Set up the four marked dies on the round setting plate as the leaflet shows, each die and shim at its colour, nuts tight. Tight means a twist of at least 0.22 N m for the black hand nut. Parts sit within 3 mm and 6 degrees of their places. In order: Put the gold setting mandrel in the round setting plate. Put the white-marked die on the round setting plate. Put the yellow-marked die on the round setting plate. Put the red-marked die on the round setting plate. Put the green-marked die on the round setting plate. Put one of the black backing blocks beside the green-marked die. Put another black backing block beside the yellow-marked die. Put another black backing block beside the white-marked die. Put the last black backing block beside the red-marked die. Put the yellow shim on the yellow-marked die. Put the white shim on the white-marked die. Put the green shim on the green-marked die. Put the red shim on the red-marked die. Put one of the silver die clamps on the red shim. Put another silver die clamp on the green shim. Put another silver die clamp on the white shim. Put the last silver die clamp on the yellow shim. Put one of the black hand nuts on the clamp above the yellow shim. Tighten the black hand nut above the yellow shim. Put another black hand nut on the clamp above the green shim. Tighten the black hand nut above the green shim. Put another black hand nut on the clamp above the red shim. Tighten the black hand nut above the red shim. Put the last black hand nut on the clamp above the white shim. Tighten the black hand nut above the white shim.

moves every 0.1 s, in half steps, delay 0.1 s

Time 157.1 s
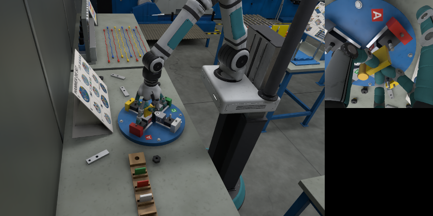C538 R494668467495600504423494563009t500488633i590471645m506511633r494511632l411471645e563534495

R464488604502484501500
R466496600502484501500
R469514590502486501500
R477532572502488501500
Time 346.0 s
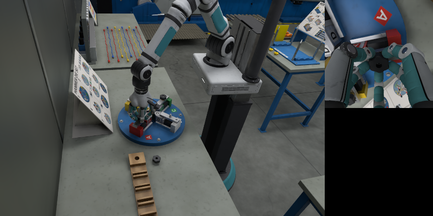C538 R488679460500600500405500531032t500476646i522492646m514519646r486519646l478493646e544546508

R501500503499604502500
R501500503500604500500
R501500503500604500500
R503500504500604500500
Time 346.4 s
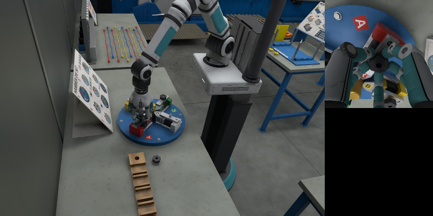C538 R488679460500600500454500589032t500476646i522493646m514519646r486519646l478492646e544546508

R503500504500602500500
R503500504500602500500
R503500504500604500500
R503500504500604500500
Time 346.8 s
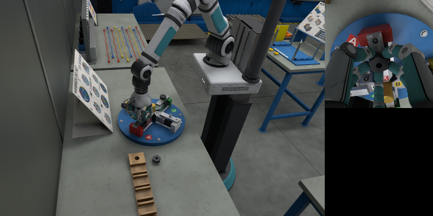C538 R488679460500600500530500596032t500476646i522493646m514519646r486519646l478492646e544546508

R503500504502576501500
R503500504502534501500
R503500504500508500500
hold
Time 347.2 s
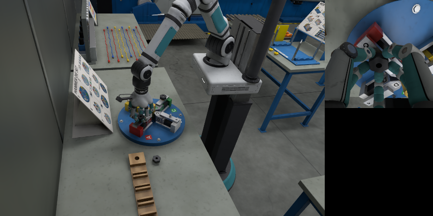C538 R488679460500600500561500580032t500476646i522493646m514519646r486519646l478492646e544546508

Ri484506491l516503492
Rt500506498i492503497m494494497r505493497l508502497
R503498504t500499500i499500500m500500501r500500501l500501500
Ri501500500m500501500r500501500l499500500
Rm500501499
R503502504500472500500t500500499i501500499m500501499r500501499l500500499
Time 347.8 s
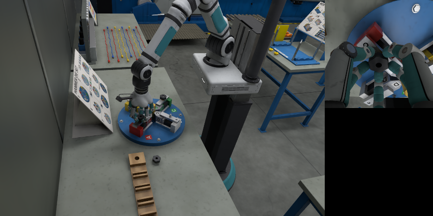C538 R488679460500600500560500580035t500474647i524492647m515520647r485521647l476492647e544546508

R501500503500430500500t500499499m501501499r499501499l499500499
R501498503500404500500t500498500i502499500m502502500r499503500l498499500
R502498501500398500500t500498500i502499500r499502500l498500500
R502498501500396500500
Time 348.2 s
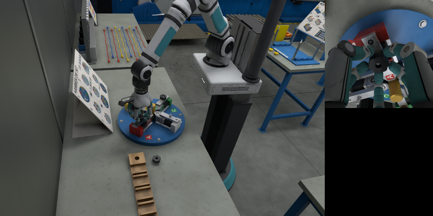C538 R488680460500600500512500599039t500472646i525492646m516522646r484522646l474491646e544546508

R502498501498396499500r499501500l499500500
R501496503498396499500i501500500l499500500
R501496503500396500500t500499500
R501498503500396500500m500501500
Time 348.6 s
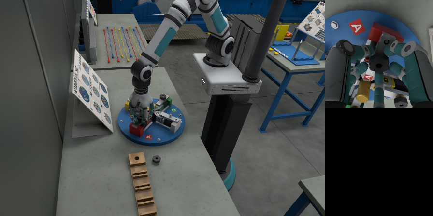C538 R488679460500600500438500578041t500471646i527491646m517523646r483523646l473491646e544546508

R504498502500396500500
R503498504500398500500m500501500
R501498503498398499500i501500500m500501500
R501498503498396499500m500500501
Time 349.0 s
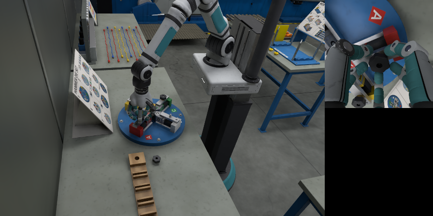C538 R488679460500600500401500512042t500471646i527491646m517524646r483524646l473491646e544546508

R502498501500396500500
R502498501500396500500
R502498501500396500500
R501498503500396500500
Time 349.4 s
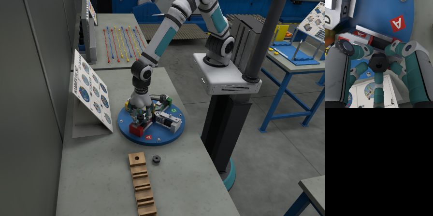C538 R488680460500600500421500439043t500471646i528491646m517524647r483524646l473491646e544546508

R501498503500396500500
R501498503500396500500
R503498504500398500500
R504498502498398499500
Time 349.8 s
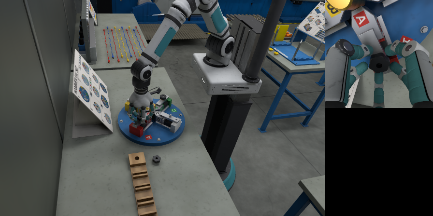C538 R488680460500600501487501401042t500471646i528491646m517524647r483524646l473491646e544546508

R502496501498396499500
R501496503499396502500
R501498503499396502500
R504498502500396500500
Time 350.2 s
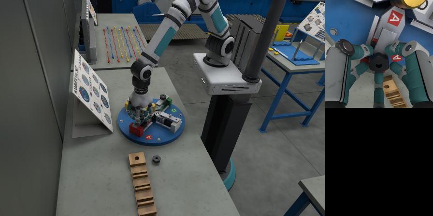C538 R488679460500600500561500421042t500471646i528491646m517524647r483524646l473491646e544546508

R502498501500396500500
R501498503500396500500
R501498503500396500500
R501498503500398500500
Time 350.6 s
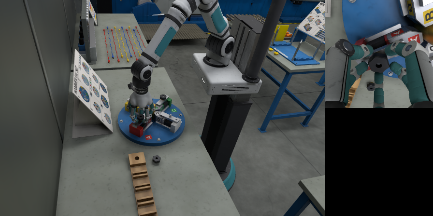C538 R488679460500600500599500487042t500471646i528491646m517524647r483524646l473491646e544546508

R504498502500398500500
R504498502500424500500
R501498503498464499500
hold
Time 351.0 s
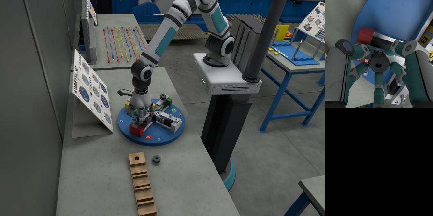C538 R488679460500600501588500548042t500471646i528491646m517524647r483524646l473491646e544546508

hold
Rt500499500
Rt500503500i497501500m498496499r502497500l503501500
Ri496501500m497495499r503496500l504501500
Rt500504500i496501500m497496500
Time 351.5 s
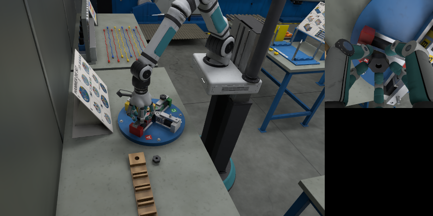C538 R488680460501600500587499549039t500472646i527492646m516522646r484522647l474492646e543546508

Rt500504500i496501500m497497500r503496500l504501500
Rt500504500i496501500m500501500r500500499l499500500
Rt500499500i499500499m499499499r501498499l501500499
Rt500504498i493502496m495492496r506492496l508503496
Rt500509495i487504493m491487493r510487493l515505493
Rt500509496i488504495m492489494r509488494l513504495
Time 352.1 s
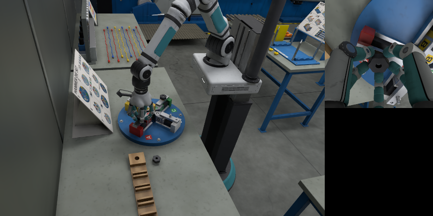C538 R488680460501600500587499549032t500475646i523493646m514519646r486520646l477492646e543546508

Rr508489494l512504495
R501496503499528502500
R501496503501570503500
R501496503500596500500r507489494
R501496503500604500500i488504494m491490494r508488494l513505494
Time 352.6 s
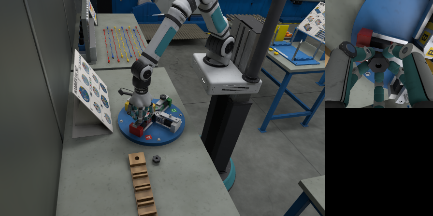C538 R488680460500600500599500517032t500475646i523493646m514519646r486520646l477492646e544546508

R501496503500604500500t500510496i486504493m490488493r509487493l514505493
R501496503500604500500t500511495i484505492m489486492r510485491l516505492
R501496503500604500500t500512494i484505491m489486491r511484490l517505491
R501498503502604501500
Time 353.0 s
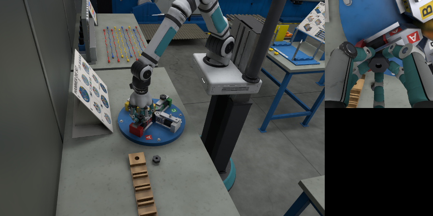C538 R488680460500600500582500442032t500476646i523493646m514519646r486520647l477493646e544546508

R501496503502604501500
R501496503500604500500
R501496503500604500500
R501496503500604500500
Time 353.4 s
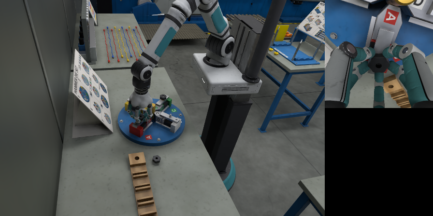C538 R488680460500600500517500401032t500476646i523493646m514519646r486520646l477492646e544546508

R503496504500604500500
R503496504500604500500
R503496504500604500500
R503496504500604500500
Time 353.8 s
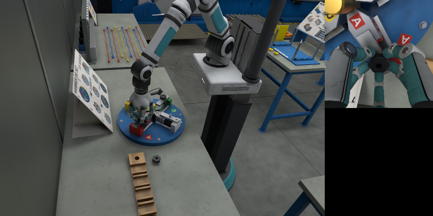C538 R488680460500600500443500418032t500476646i523493646m514519646r486520646l477492646e544546508

R503496504500604500500
R503496504500604500500
R503496504500604500500
R503496504500604500500
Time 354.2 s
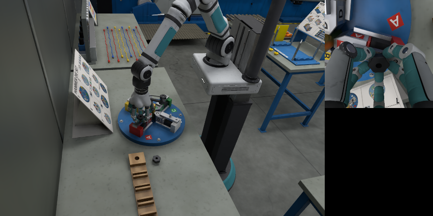C538 R488680460500600500402500483032t500476646i523493646m514519646r486520646l477492646e544546508

R503496504501604498500m488486491r509484491l516506492
R503496504501604498500
R503496504500604500500
R503496504500604500500
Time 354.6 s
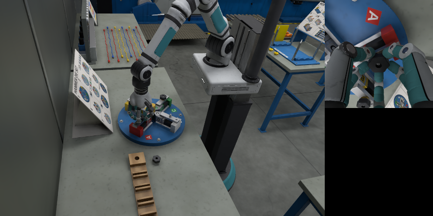C538 R488680460500600500418500557032t500476646i523493646m514518646r486519646l477492646e544546508

R503496504500604500500
R504496502500604500500
R504496502500604500500
R504496502500604500500
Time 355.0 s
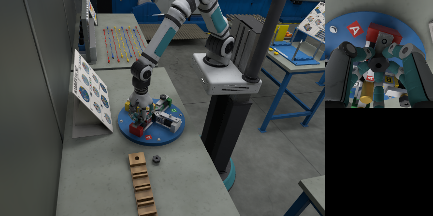C538 R488680460500600500482500598032t500476646i523493646m514518646r486519646l477492646e543546508

R504496502500604500500
R502496501500604500500
R501496503500578500500
R501496503499536502500
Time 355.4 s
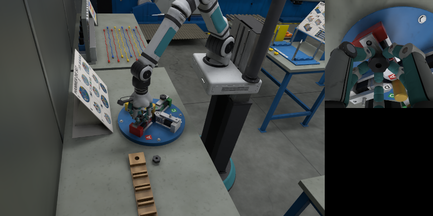C538 R488680460500600500555500584032t500476646i523493646m514518646r486519646l477492646e543546508

hold
hold
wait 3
R502494501500500500500
hold
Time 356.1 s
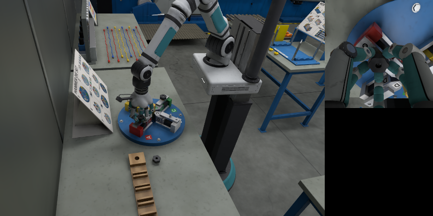C538 R488680460500600500562500579032t500476646i523493646m514519646r486519646l477492646e543546508

hold
Rt500508496i488503494m491491494r508489494l512505494
R501492503t500502499i497501499m497497499r502497499l504501499
R501494503t500499500i501500500m501500500r499500500l499500500
R501496503500492500500
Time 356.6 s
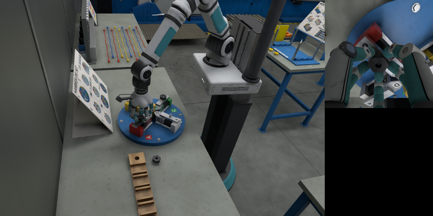C538 R488680460500600500562500579034t500474646i524493646m514520647r485520647l476492647e544546508

R501496503500456500500m500500499r500500499
R504498502500418500500t500499499i501499499m500501499r500500499l500500499
R504498502500400500500t500497500i502499500m501502500r499502500l498500500
R503498504500396500500i502499500m502501500r499502500l498500500
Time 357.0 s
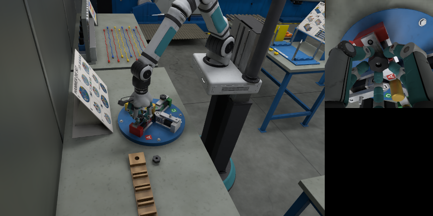C538 R488679460500600500515500599037t500473646i525492646m515521646r484521646l475491646e544546508

R501498503500396500500t500499500m501501500
R501498503500396500500m501501500r499502500
R501498503498396499500i501499500m501502500l499500500
R503498504498396499500t500499501
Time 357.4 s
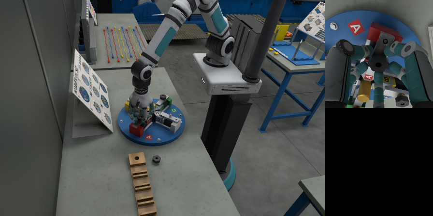C538 R488679460500600500441500580041t500472646i527492646m516523647r483523647l473491647e544546508

R504498502500396500500
R502498501500396500500
R502498501500396500500i501500501
R501498503500398500500
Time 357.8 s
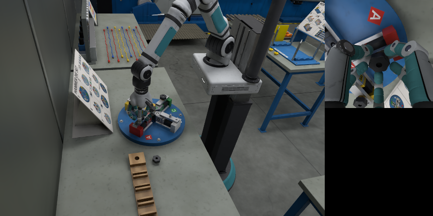C538 R488680460500600500401500515043t500471647i527491646m517524647r482524647l473491647e544546508

R501498503500398500500
R501498503500396500500
R501498503500396500500
R504498502500396500500
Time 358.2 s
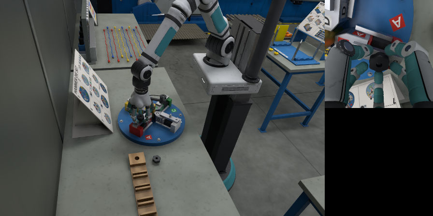C538 R488680460500600500419500441043t500471647i528491647m517524647r482524647l473491647e544546508

R504498502500396500500
R501498503500396500500
R501496503498396499500
R501496503500396500500
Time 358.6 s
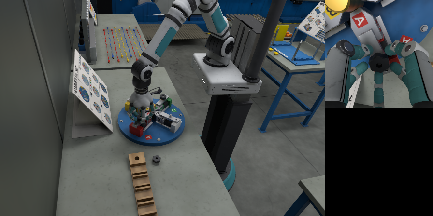C538 R488679460500600500484500401043t500471647i528491647m517524647r482524647l473491647e544546508

R502498501500396500500
R502498501500396500500
R501498503500396500500
R503498504500396500500
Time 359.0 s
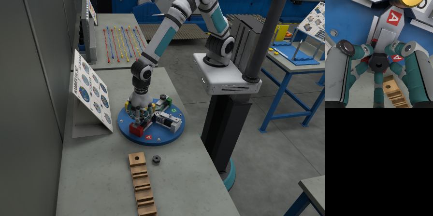C538 R488679460500600500559500419043t500471647i528491647m517524647r482524647l473491647e544546508

R503498504500398500500
R502498501500398500500
R502498501500396500500
R501498503498396499500
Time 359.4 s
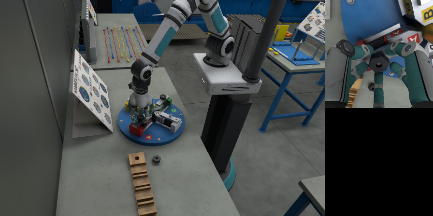C538 R488680460500600501599500484043t500471647i528491647m517524647r482524647l473491647e544546508

R503498504498396499500
R503498504499404502500
R502498501499440502500
R502496501500478500500
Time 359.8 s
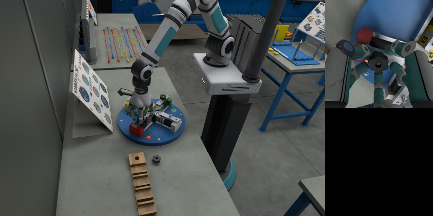C538 R488680460500600500589500546043t500471647i528491647m517524647r482524647l473491647e544546508

hold
R501498503
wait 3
R503500504
hold
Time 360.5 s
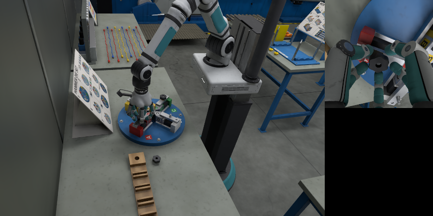C538 R488680460500600500588500548043t500471647i528491647m517524647r482524647l473491647e544546508

hold
R502498501
hold
Rt500504500i496501500m498497500r502497500l503501500
Rt500505500i494502500m497496500r503496500l505501500
Rt500506500m497496500r503496500
Rt500503500i494502500m497496500r503496500l502501500
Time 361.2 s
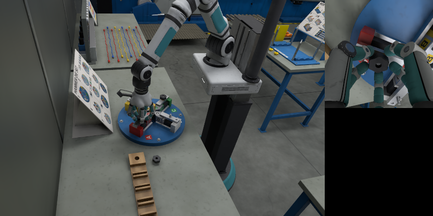C538 R488680460500600500588500548036t500474647i525492647m515521647r484521647l475492647e544546508

Rt500500499i499500499m497496500r501499500l500500499
Rt500505498i493502497m497496498r504496498l506502498
Rt500510495i487504493m494491494r507490494l513504494
Rt500512495i485505493m493490493r508489493l515505493
R501498503500524500500
R501496503500564500500m493490494
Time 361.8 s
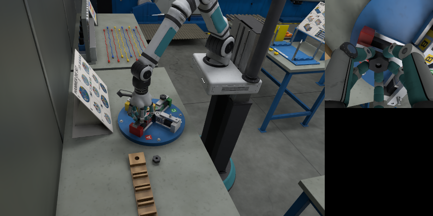C538 R488680460500600500589500546032t500476647i523493647m514519646r486520646l476492646e543546508

R503496504500592500500i485504493m492489494r507488494
R503496504500602500500t500511495i484504492m492488493r508487493l515504493
R501496503500604500500t500512494i483505491m491487492r509486492l517504492
R501496503500604500500t500514494i481505490m490486491r510484491l519505491
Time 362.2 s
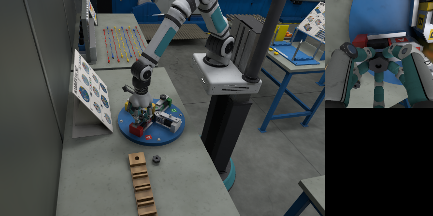C538 R488680460500600500598500480032t500476647i523493647m514519646r486520646l476493646e543546508

R501496503500604500500
R501496503500604500500t500513494m490485491r510484490
R501496503500604500500i481505490
R501496503500604500500
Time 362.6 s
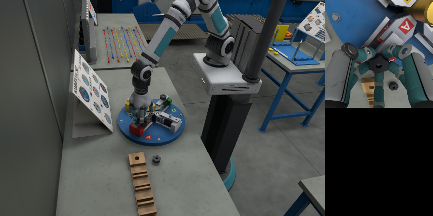C538 R488680460500600500555500417031t500477647i523493647m514519646r486520646l477493646e543546508

R501496503500604500500
R501496503500604500500
R501496503500604500500
R501496503500604500500
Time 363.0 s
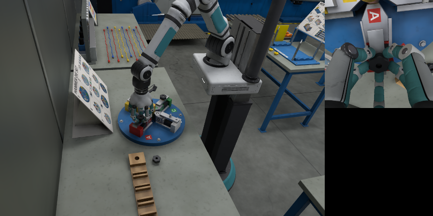C538 R488680460500600500480500402031t500477647i523493647m514519646r486520646l477493646e543546508

R503496504500604500500m489485491r509483491l518504491
R503496504500604500500
R503496504500604500500
R503496504500604500500
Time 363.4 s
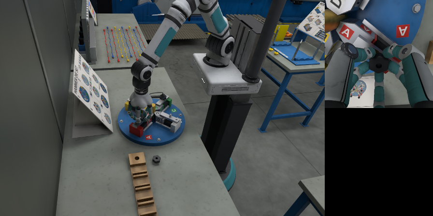C538 R488680460500600500417500445031t500477647i523493647m514519646r486520646l477493646e543546508

R503496504500602500500
R503496504500602500500
R503496504500604500500
R503496504500604500500
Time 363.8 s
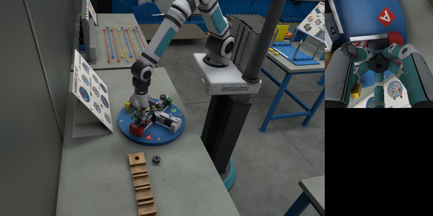C538 R488680460500600500402500519031t500477647i523493647m514519646r486520646l477493646e543546508

R503496504500604500500m489485490r508483490
R503496504500604500500
R503496504500604500500
R503496504500604500500
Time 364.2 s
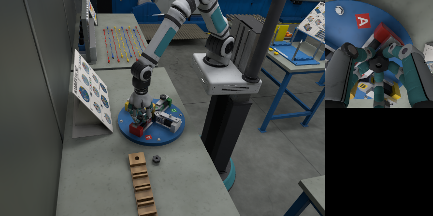C538 R488680460500600500444500583031t500476647i523493647m514519646r486519646l477492646e543546508

R503496504500604500500
R503496504500604500500
R503496504502604501500
R504496502502604501500
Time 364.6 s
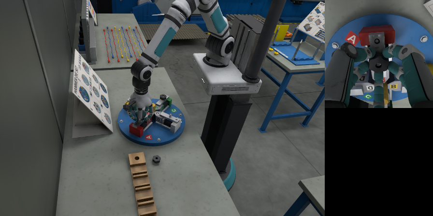C538 R488680460500600500518500598031t500476647i523493647m513519646r486519646l477492647e543546508

R504496502500580500500
R503496504500538500500
R501496503500510500500
hold
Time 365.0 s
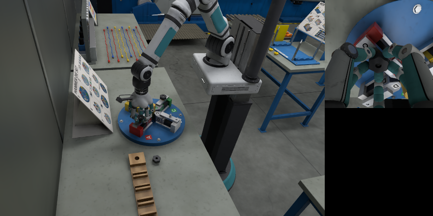C538 R488680460500600500561500580031t500476647i523493647m513519646r486519646l477492647e543546508

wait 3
Rm490486491l518506490
R504494502
hold
hold
Rt500507497i490502496m495493496r504492496l509503496
R501492503t500499500i499500500m500499500r500499500l501500500
R501494503i501500500m500501500r500501500l499500500
